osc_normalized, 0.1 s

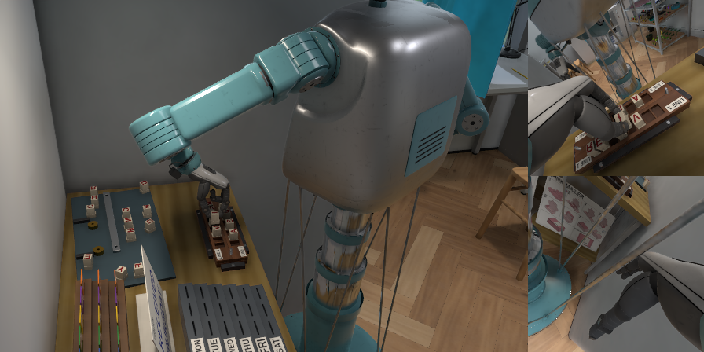R 161 -151 -5, -11 -10 -99, 76 63 -15, 96, tips 15 -12 123, 21 106 124, 4 106 125. L 231 280 76, -17 10 -98, 49 87 0, 6, tips 15 -31 124, 15 -60 125, 7 -44 63. Base. Camera -578 987 869, 57 -63 -53, -71 -70 7

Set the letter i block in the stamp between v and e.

[0.000, 0.000, 0.000, 0.000, 0.000, 0.000, -1.00, 0.000, 0.000, 0.000, 0.000, 0.000, 0.000, 0.000, 0.000, 0.000, 0.001, -0.005, -0.033, -0.011, 0.008, 0.028, 1.00, 0.000, 0.000, 0.000, 0.000, 0.000, 0.000, 0.000, 0.000, 0.000, 0.000, 0.000, 0.000]
